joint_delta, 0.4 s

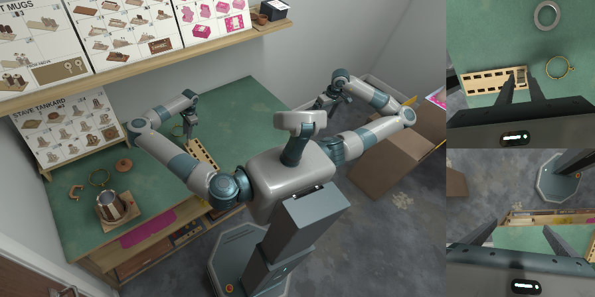R joints 50 89 -24 136 -71 108 -131, 336 -448 296, 0 0 -100, 0 100 0, 128. L joints 91 33 -99 94 88 -88 -19, 634 195 126, -2 11 -99, 99 15 0, 33. Torso joints 753. Base. Camera -314 458 1226, 55 -29 -78, -41 -91 6

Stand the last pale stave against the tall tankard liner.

L500499500499501499500467 B500500500
